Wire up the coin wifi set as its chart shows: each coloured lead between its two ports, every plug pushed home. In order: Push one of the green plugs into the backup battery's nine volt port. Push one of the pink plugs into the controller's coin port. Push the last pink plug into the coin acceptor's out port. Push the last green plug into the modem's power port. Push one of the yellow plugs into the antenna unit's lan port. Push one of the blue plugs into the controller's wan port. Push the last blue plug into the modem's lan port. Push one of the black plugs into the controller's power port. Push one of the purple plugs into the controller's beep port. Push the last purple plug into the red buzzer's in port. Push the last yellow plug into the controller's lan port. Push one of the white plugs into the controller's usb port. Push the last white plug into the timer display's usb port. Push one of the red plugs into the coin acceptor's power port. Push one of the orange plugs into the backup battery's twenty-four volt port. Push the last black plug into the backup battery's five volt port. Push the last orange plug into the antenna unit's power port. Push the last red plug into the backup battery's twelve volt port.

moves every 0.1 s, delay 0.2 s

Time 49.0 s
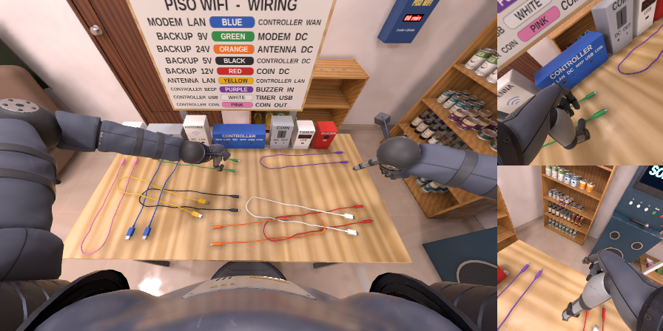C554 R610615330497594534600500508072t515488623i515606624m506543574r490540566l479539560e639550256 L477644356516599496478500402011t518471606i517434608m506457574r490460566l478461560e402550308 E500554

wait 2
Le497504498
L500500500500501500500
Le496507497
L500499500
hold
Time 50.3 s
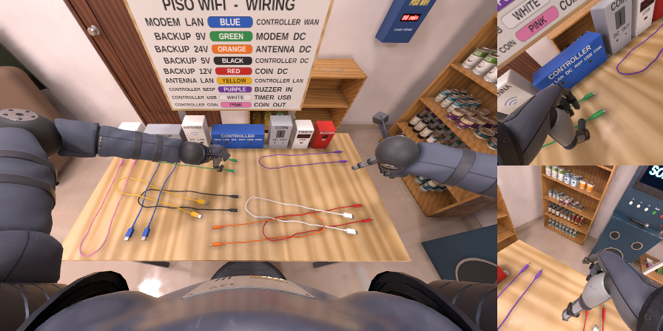C554 R609615330497594534600500508072t515488623i515606624m506543574r490540566l479539560e639550256 L478645355517598496479500402011t518471606i517434608m506457574r490460566l478461560e401553307 E500554

L510519497
L503516499
L500512500
L500509500
L500505500
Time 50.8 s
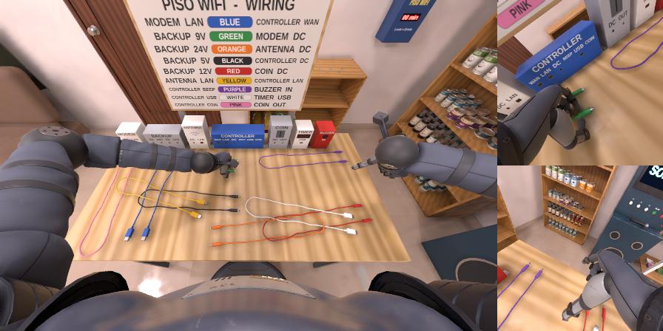C554 R609615330497594534600500508072t515488623i515606624m506543574r490540566l479539560e638550256 L482655354517599497483500402011t518471606i517434608m506457574r490460566l478461560e405565308 E500554

hold
hold
L499503500t499501501
L499504500
hold
hold
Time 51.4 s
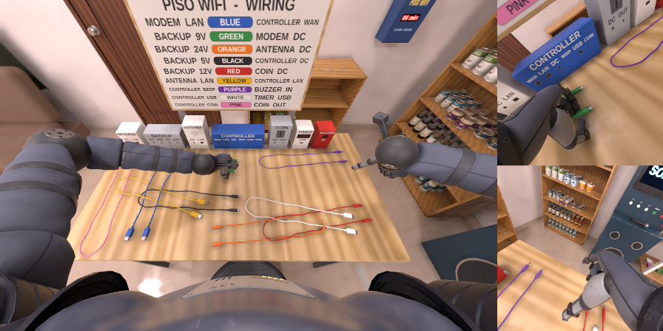C554 R609615331497594534600500508072t515488623i515606624m506543574r490540566l479539560e639550256 L482657354517598497483500402011t518471606i517435607m506457574r490460566l478461560e405566308 E500554

hold
Lt500496501i501504501
hold
Li500505500
Lt500497500i500505500
Li500505500
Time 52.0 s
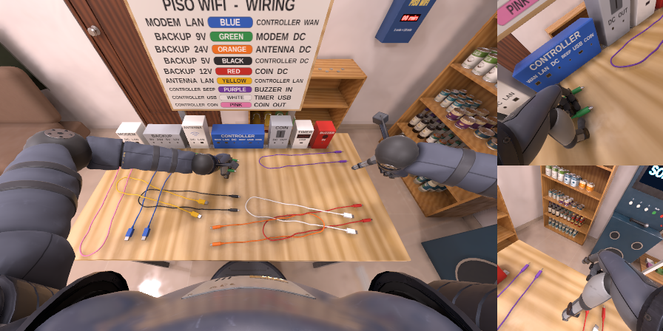C554 R609615331497594534600500508072t515488623i515606624m506543574r490540566l479539560e639550257 L482656355517598497483500402007t518469606i518438608m506457574r490460566l478461560e405566308 E500554

Lt500498500i501505500
Lt500497500i501505500
L499504499t499500500i500501500
Lt500497499i500502499m500500498r500500498l501500498
Lt501495497i501505497m500500497r500500497
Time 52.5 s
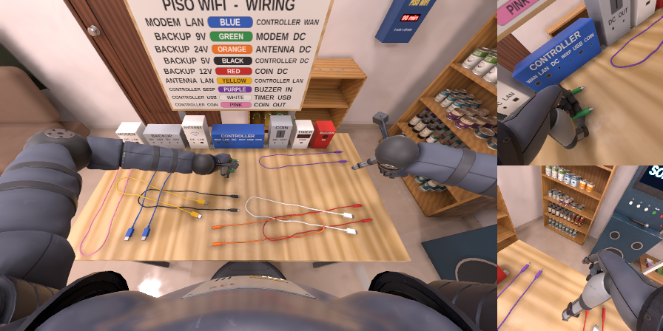C554 R609615331497594534600500508072t515488623i515606624m506543574r490540566l479539560e639550256 L482657355517598497483500402002t518467606i519443608m506457574r490460566l478461560e405566308 E500554

Lt501494498i501506497m500500497r500500497l501500497
Lt500493498i501507497m500500497r500500497
Lt500494498m500500497r500500497l500500498
Lm500500497r500500497l500500498
hold
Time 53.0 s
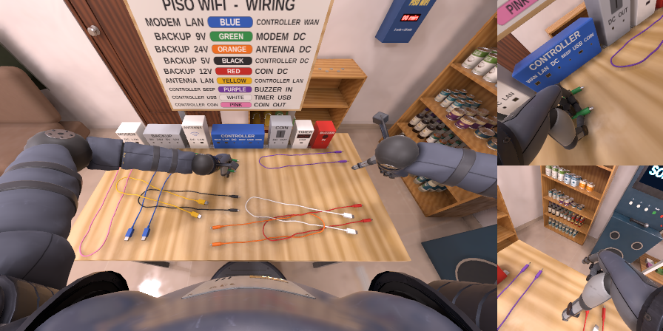C554 R609615331497594534600500508072t515488623i515606624m506543574r490540566l479539560e639550256 L482657355517598497483500402000t518465605i519444607m506456570r490460562l479460556e405567308 E500554

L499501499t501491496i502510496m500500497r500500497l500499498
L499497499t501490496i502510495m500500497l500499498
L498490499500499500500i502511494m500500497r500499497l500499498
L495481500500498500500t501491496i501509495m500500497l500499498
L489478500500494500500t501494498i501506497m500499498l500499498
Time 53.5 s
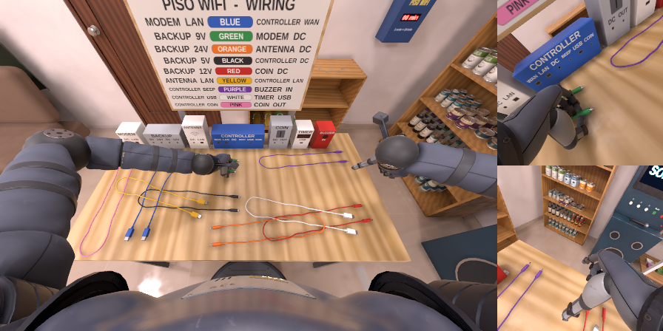C554 R609615330497594534600500508072t515488623i515606624m506543574r490540566l479539560e639550256 L482655354517598497483500401000t518465605i519444607m506456565r490460558l479459553e405565308 E500554

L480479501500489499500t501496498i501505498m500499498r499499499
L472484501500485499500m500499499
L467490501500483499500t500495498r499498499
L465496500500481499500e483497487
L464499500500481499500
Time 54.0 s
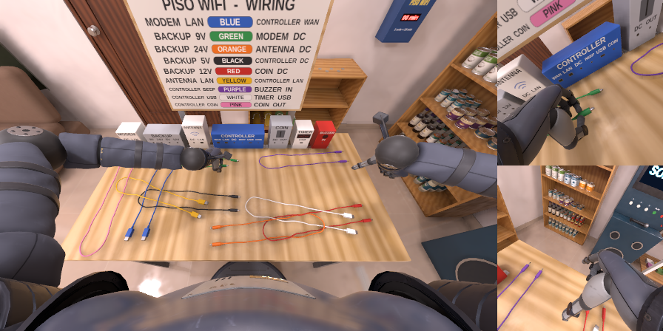C554 R609615330497594534600500508072t515488623i515606624m506543574r490540566l479539560e639550256 L473646355518598501501500400001t518465606i519444608m506455563r490459556l478458551e398561304 E500554

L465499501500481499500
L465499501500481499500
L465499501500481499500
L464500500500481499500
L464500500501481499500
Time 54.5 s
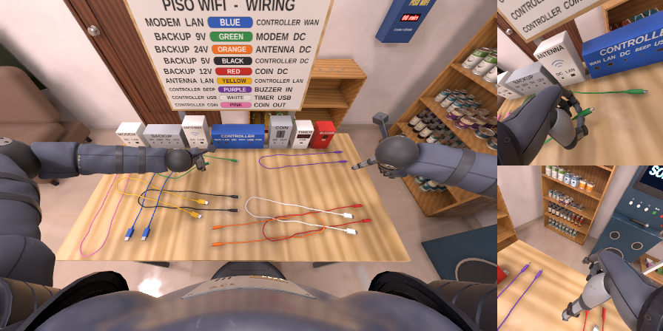C554 R609615330497594534600500508072t515488623i515606624m506543574r490540566l479539560e639550256 L454645356519598508535500406001t518465606i519444608m506455563r490457556l478458551e389561297 E500554

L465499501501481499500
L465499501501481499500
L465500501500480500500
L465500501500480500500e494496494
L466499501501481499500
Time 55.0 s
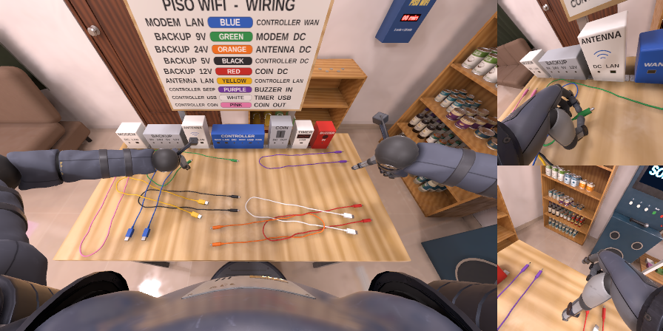C554 R609615330497594534600500508072t515488623i515606624m506543574r490540566l479539560e639550256 L435645357518597515566500424001t518465606i519444608m506455563r490457556l478458551e383562290 E500554

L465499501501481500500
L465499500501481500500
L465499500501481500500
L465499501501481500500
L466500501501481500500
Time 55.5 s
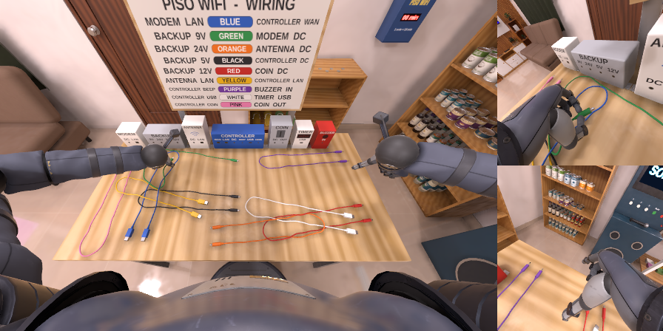C554 R609614330497594534600500508072t515488623i515606624m506543574r490540566l479539560e639550256 L414644358511597523590500455001t518465606i519444608m506455563r490457556l478458551e380561286 E500554

L466499501501481500500
L466499502501481500500
L468499504502482500500
L474500508501486500500
L482500514500490500500
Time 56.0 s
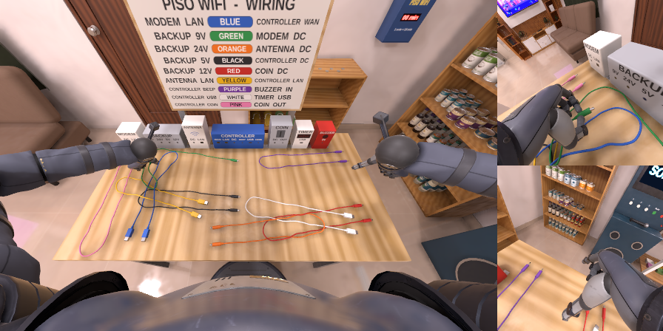C554 R609614330497594534600500508072t515488623i515606624m506543574r490540566l479539560e639550256 L397644359504596527599500485001t518465606i519444608m506455563r490457556l478458551e379561285 E500554

L490499517500494500500
L497499515
L500500509
L501500504
hold
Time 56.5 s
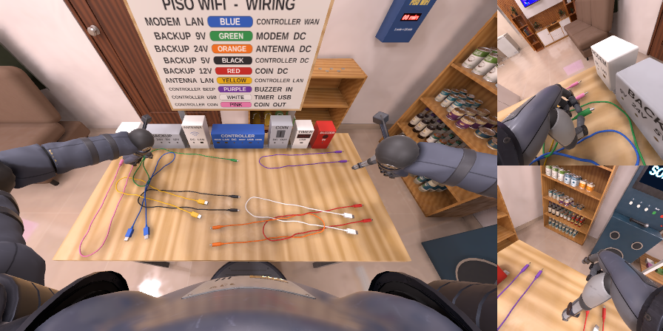C554 R609614330497594534600500508072t515488623i515606624m506543574r490540566l479539560e639550256 L391644366501596528600500499001t518465606i519444608m506455563r490457556l478458551e382563289 E500554

hold
hold
hold
Lt502495498
L500500504499500500500
L500502511497499500500
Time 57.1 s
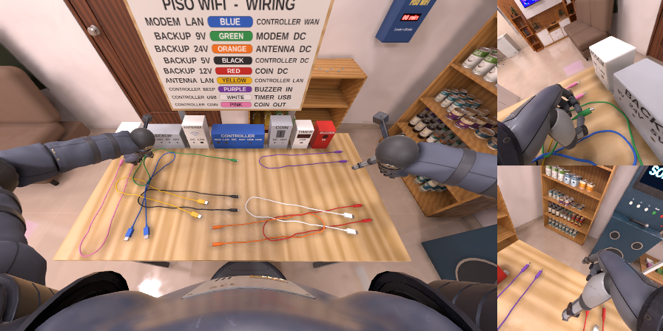C554 R609614330497594534600500508072t515488623i515606624m506543574r490540566l479539560e639550256 L391644367500596528600500499000t518465606i519444608m506455563r490457556l478458551e382563289 E500554

L500504520495499500500
L500506526493499500500
L501505525494499500500
L502502520496499500500i501506496
L500500514498499500500i500505497
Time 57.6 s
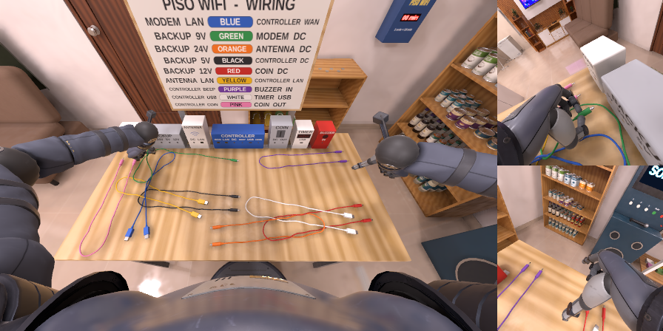C554 R609614330497594534600500508072t515488623i515606624m506543574r490540566l479539560e639550256 L391646375500598520600500500001t519465606i519444608m506455563r490457556l478458551e391565298 E500554

L500500510
L500500507
L500500505
hold
Lt501493497i501506496
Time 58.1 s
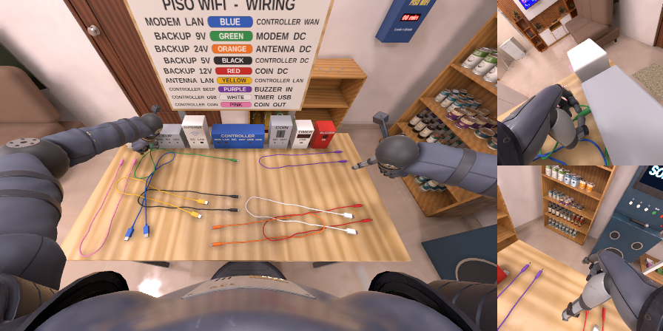C554 R609614330497594534600500508072t515488623i515606624m506543574r490540566l479539560e639550256 L391646381500599517600500501001t519466606i519444608m506455563r490457556l478458551e396567302 E500554

L500500502t501492496i501507496
Lt501491496i502508495
Lt501490495i502509494
Lt502484491i503514490m500500501
Lt503481488i504518487
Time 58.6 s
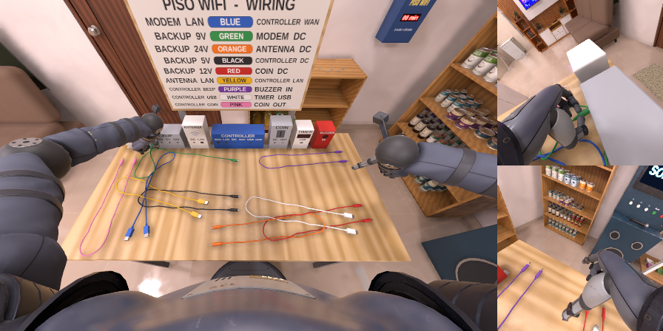C554 R609614331497594534600500508072t515488623i515606624m506543574r490540566l479539560e639550256 L391646381500599517600500501001t518465606i519444608m506455563r490457556l478458551e397567302 E500554

L500499503
L501499506t503480488i504519487
L502499508m500500499
L502499509
L502499511
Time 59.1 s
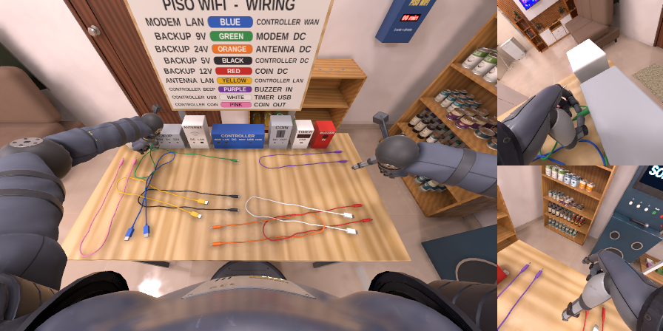C554 R609614331497594534600500508072t515488623i515606624m506543574r490540566l479539560e639550257 L391646382500599517600500501000t517464606i519444608m506455563r490457556l478458551e398567303 E500554

L502499512
L503499513
L502500513
L503500512
L503500510
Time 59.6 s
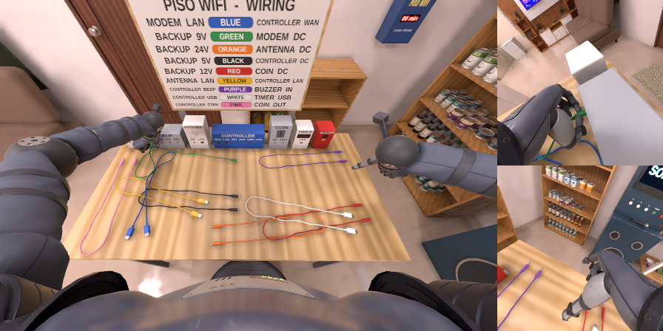C554 R609614331497594534600500508072t515488623i515606624m506543574r490540566l479539560e639550257 L391646384499599517600500502000t515464606i518444609m506455562r490457556l478458551e400568305 E500554

hold
hold
L504500509
L506500509
L507500509
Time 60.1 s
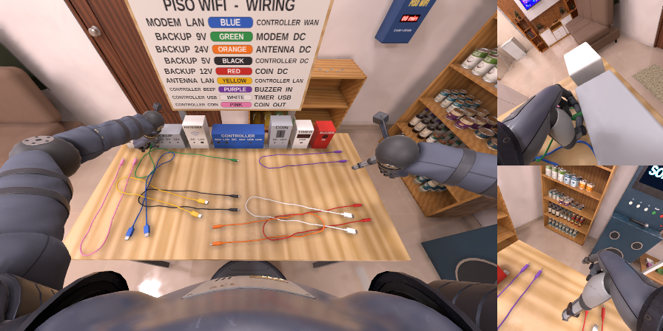C554 R609614331497594534600500508072t515488623i515606624m506543574r490540566l479539560e639550257 L391646385499599517600500502000t515464606i518444609m506455562r490457556l478458551e400568305 E500554

L507500509
hold
hold
L506500510
L505500510
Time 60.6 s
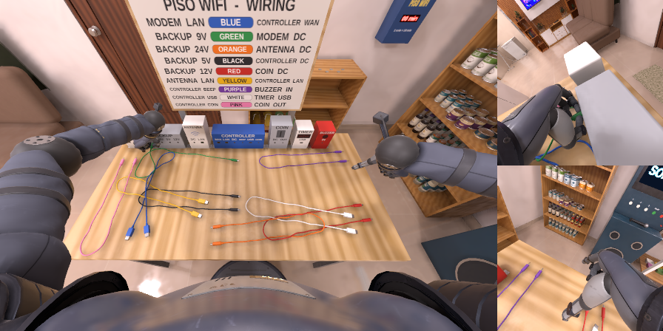C554 R609614331497594534600500508072t515488623i515606624m506543574r490540566l479539560e639550257 L392646385499599517600500502000t515464606i518444609m506455562r490457556l478458551e401568306 E500554

hold
hold
L504498510
hold
L502499509
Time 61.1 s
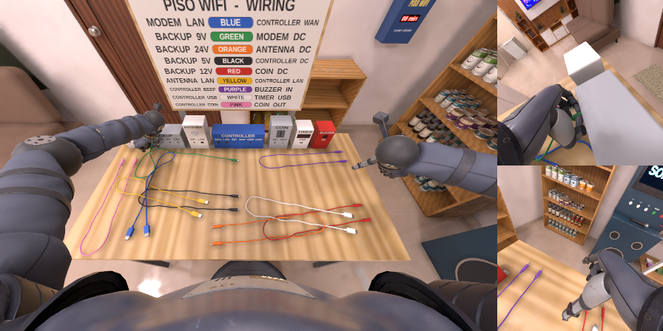C554 R609614331497594534600500508072t515488623i515606624m506543574r490540566l479539560e639550257 L391646385499599517600500502000t515464606i518444609m506455562r490457556l478458551e401568306 E500554

L502501509
L503502509
L505502509
L506501509
L506500509
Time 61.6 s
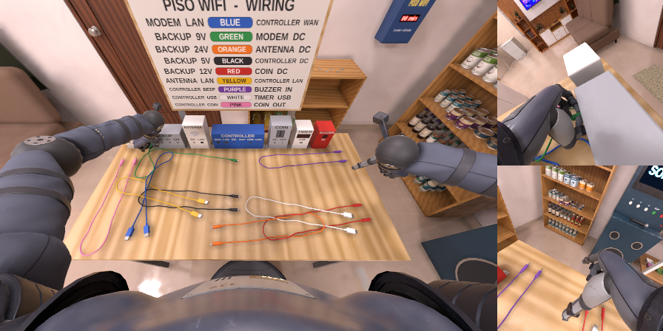C554 R609614331497594534600500508072t515488623i515606624m506543574r490540566l479539560e639550257 L391646385499599517600500502000t515464606i518444609m506455562r490457556l478458551e400568306 E500554

L505499509
hold
hold
hold
L504500504t504484490i504518488
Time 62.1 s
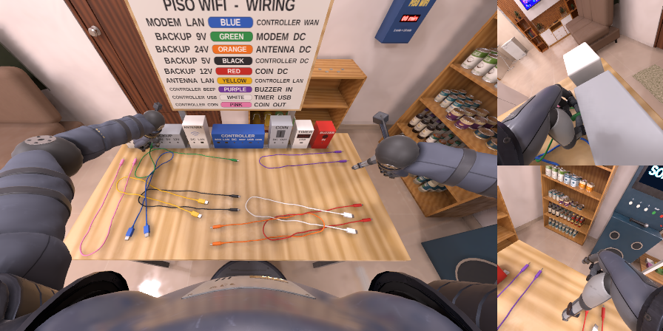C554 R609614331497594534600500508072t515488623i515606624m506543574r490540566l479539560e639550257 L391646385499599517600500502000t515464606i518444609m506455562r490457556l478458551e401568306 E500554

L504500500t504485491i504516489
L502500496t503486492i503515490
L501500493t502487493i503514491
R499500500 L500500488e491494494
L500500485t501489494i502511493
L498499483501500500500t501494497i501508496
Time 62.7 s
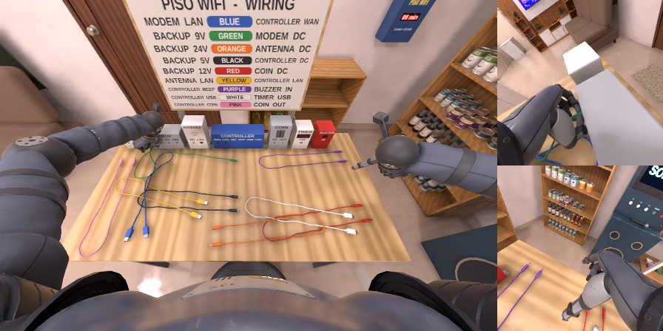C554 R609614330497594534600500508072t515488623i515606624m506543574r490540566l479539560e639550256 L392646383500598517600500501000t517464606i519444609m506455562r490457556l478458551e397566302 E500554

L499498482502500500500t501495497i501506496
L499495479504500500500
L500494476506500500500
L500494477507500500500i501506497
L500495481506500500500
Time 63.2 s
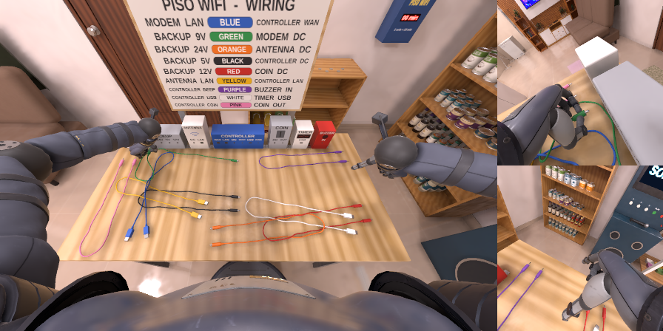C554 R609615331497594534600500508072t515488623i515606624m506543574r490540566l479539560e639550256 L392645374500598521600500501000t517465606i519444608m506455562r490457556l478458551e390564297 E500554

R501499499 L501497490
L501499497501500500500
hold
hold
R500500500
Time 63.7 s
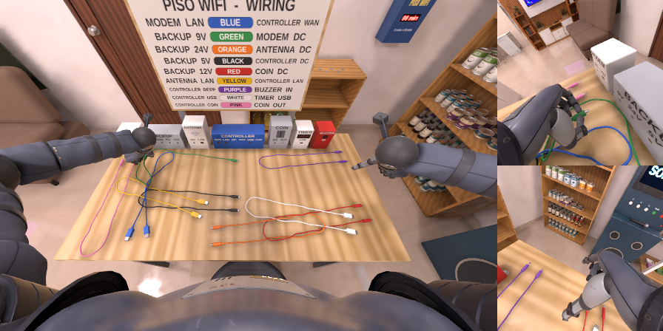C554 R609615330497594534600500508072t515488623i515606624m506543574r490540566l479539560e639550256 L392643367500596529600500501000t517465606i519444608m506455562r490457556l478458551e383562290 E500554

hold
hold
L500500499499498500500
L499500497499494500500
L499501494499489500500
L498501492499485500500
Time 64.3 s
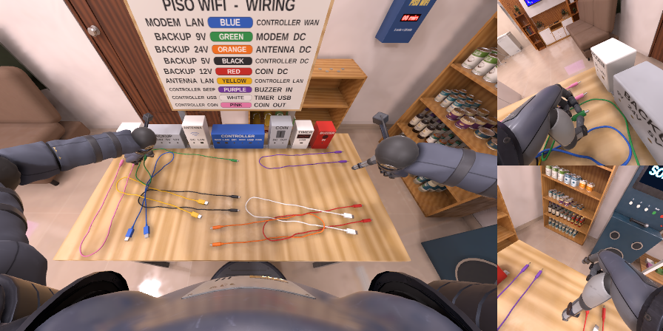C554 R609615330497594534600500508072t515488623i515606624m506543574r490540566l479539560e639550256 L391643367499596528600500502000t517465606i518444608m506455562r490457556l478458551e383562290 E500554

L498501490498483500500
L498500490498482500500
L497500490498482500500
L497501490499482499500t499494497
L498501490499482499500
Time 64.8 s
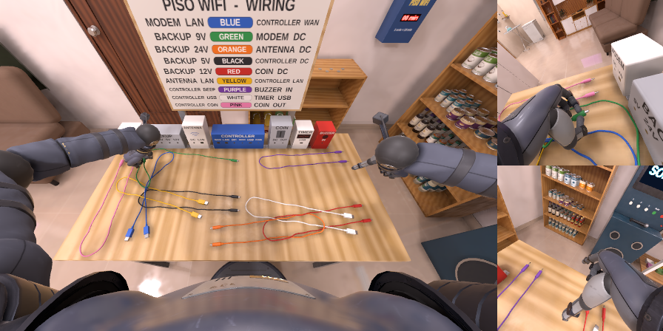C554 R609615330497594534600500508072t515488623i515606624m506543574r490540566l479539560e639550256 L390644362492597525596500528000t517465606i518444608m506455562r490457556l478458551e386564293 E500554

L498501490498482499500
L498501490498482499500
L498501490498482499500
L497500490498482499500
L497500490499481499500
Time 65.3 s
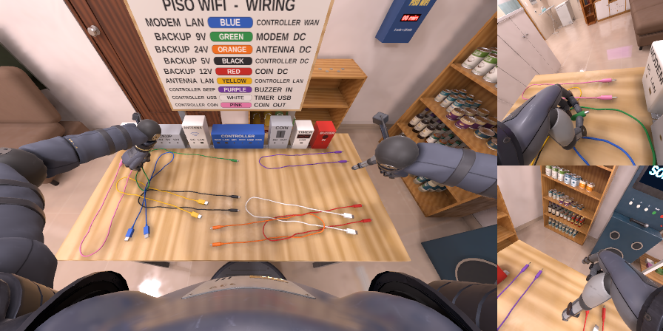C554 R609615330497594534600500508072t515488623i515606624m506543574r490540566l479539560e639550256 L389644356486597518579500561000t515465606i518444609m506455562r490457556l478458551e389567296 E500554

L497501490499481499500
L498501490499482499500
L498501491499482498500
L497501490499482498500
L497501490499482498500
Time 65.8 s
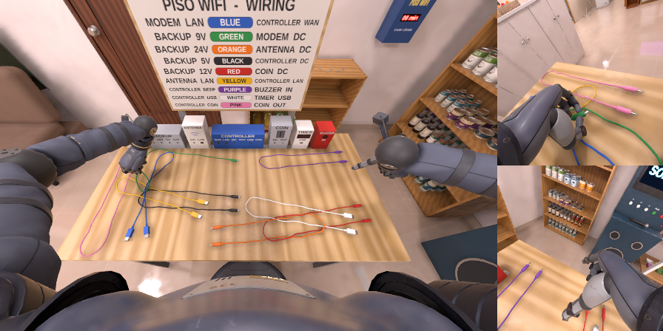C554 R609615330497594534600500508072t515488623i515606624m506543574r490540566l479539560e639550256 L387645351483598511557500582000t515465606i518444609m506455562r490457556l478458551e391568297 E500554

L497502490499483499500
L498507493499486499500
L498514495500490499500
L499520497500494499500
L500523498
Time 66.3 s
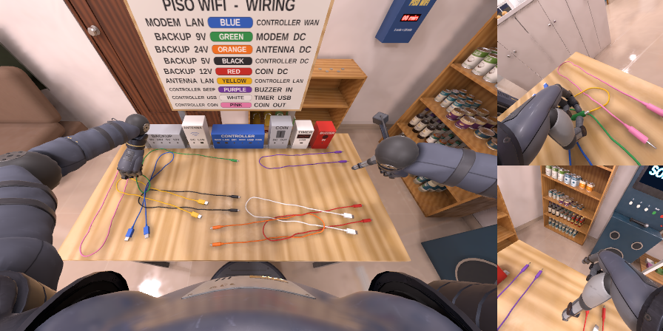C554 R609615330497594534600500508072t515488623i515606624m506543574r490540566l479539560e639550256 L386647346483599504527501596000t515465606i518444609m506455562r490457556l478458551e392572297 E500554

L500520499
L500514500
Lt503495498
Lt503493498i501508497
Lt503492497i502508496
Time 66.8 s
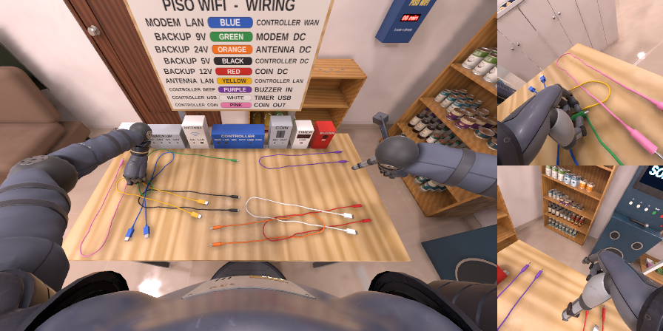C554 R609615331497594534600500508072t515488623i515606624m506543574r490540566l479539560e638550257 L385656346484599503524501597000t515465605i519444608m506455562r490457556l478458551e395576299 E500554

Lt502491496i502509495
Lt502490495i502511494
Lt502488495
L499501501i502512494
hold
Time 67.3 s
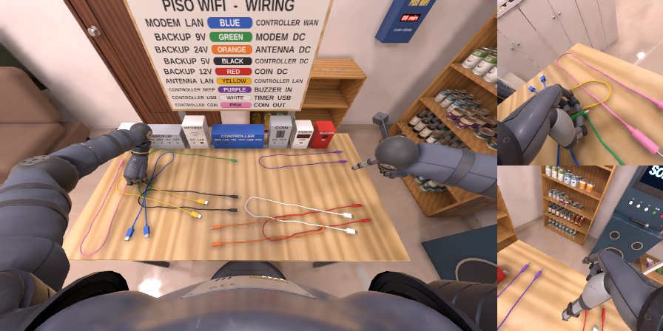C554 R609615331497594534600500508072t515488623i515606624m506543574r490540566l479539560e638550257 L385656346484599503524501597000t517465606i519444608m506455562r490457556l478458551e395576299 E500554

Lt502488494
hold
L500502500500500500500
Lt502491496i502509495m500500502r500500501l500500501
Lt501499499i500500498m500501506r500501504l500500503
Lt501506501i499492500m500501510r500502508l500501505
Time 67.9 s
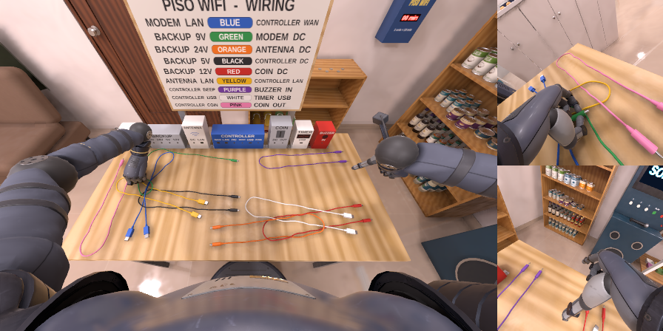C554 R609615331497594534600500508072t515488623i515606624m506543574r490540566l479539560e639550256 L385655345484599503524501597000t517465606i519444608m506455563r490457556l478458551e395575298 E500554

Lt501508502i499490500m500501509r500501505l501502506
Lt501508502i499490501l501502505
Lt500503500i499492501r500500502
Lt500500499i499493502
Li499495502r500500502
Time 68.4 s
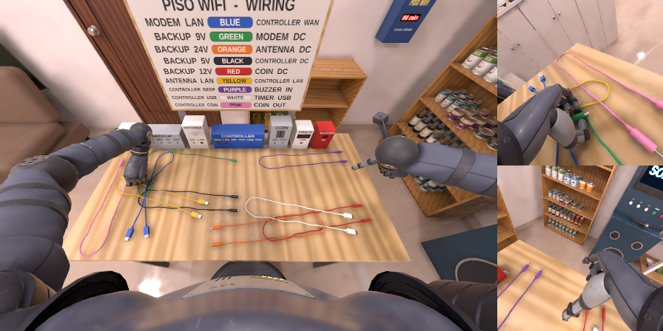C554 R609615330497594534600500508072t515488623i515606624m506543574r490540566l479539560e639550256 L386656345484599503524501597012t518473608i518436606m506457574r490459563l478461558e395576298 E500554

Li499496502r500500502
Lt500499500
Li499497502r500501501
Li499498502
hold
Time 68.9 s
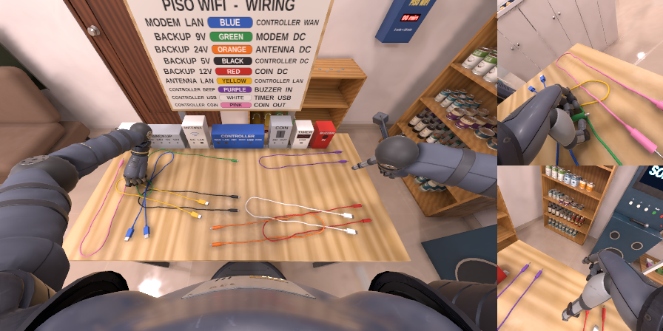C554 R609615330497594534600500508072t515488623i515606624m506543574r490540566l479539560e639550256 L386655345484599503524501597012t518472607i518433607m506457574r490459566l479461559e395576298 E500554

Li499498502
Li499498502
hold
Li499498502
hold
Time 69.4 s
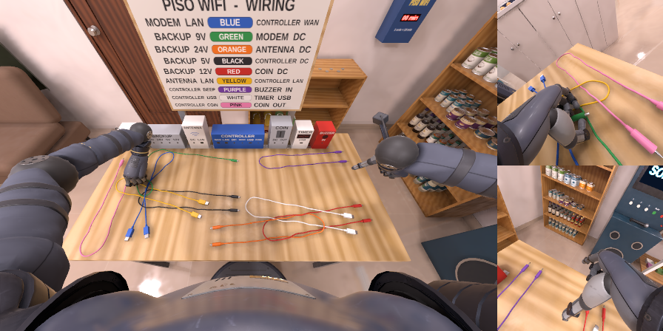C554 R609615330497594534600500508072t515488623i515606624m506543574r490540566l479539560e639550256 L386655345484599503524501597011t518471607i517434608m506457574r490460566l479461559e395576298 E500554

L501503499i499499502
L505506499
L509508498501500500500
L511510498
L509511499501501499500
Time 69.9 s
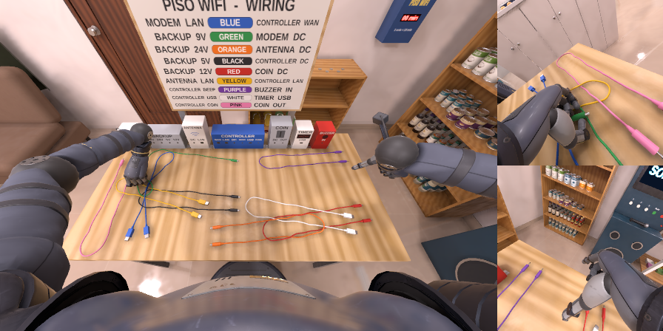C554 R609615331497594534600500508072t515488623i515606624m506543574r490540566l479539560e639550256 L386656345483598503524501597010t518471607i518435607m506457574r490460566l479461559e396576299 E500554

Li498496504
Li498495505
Li498494506
Li497493506
hold
